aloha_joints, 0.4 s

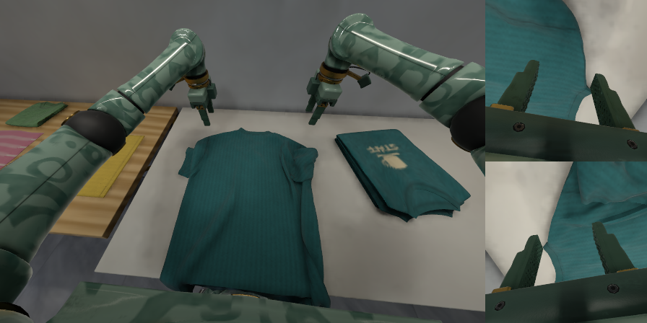R joints 100 24 -83 61 124 -111 -17, 638 -182 165, 6 6 -100, -100 -1 -6, 57. L joints 84 17 -55 60 106 -127 -12, 644 168 134, 7 -7 -100, 100 0 7, 59. Torso joints 280. Base. Camera 166 6 488, 62 5 -78, 8 -100 0
[1.468, 0.304, -0.951, 1.039, 1.857, -2.216, -0.207, 0.54, 1.750, 0.423, -1.455, 1.067, 2.162, -1.941, -0.305, 0.52, 0.280, 0.000, 0.000, 0.000]

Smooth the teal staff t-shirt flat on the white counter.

[1.493, 0.117, -0.972, 0.732, 1.585, -1.989, -0.433, 0.51, 1.657, 0.240, -1.457, 0.821, 1.953, -1.790, -0.440, 0.52, 0.280, 0.000, 0.000, 0.000]
